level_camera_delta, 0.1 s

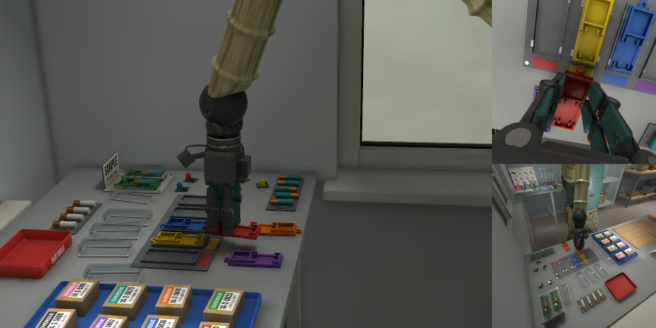R -65 593 1288, -4 100 1, 24 0 97, 35. Base. Camera 655, -1 35 94, 100 4 0

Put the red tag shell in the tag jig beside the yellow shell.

R466489490500498498487 B500500500
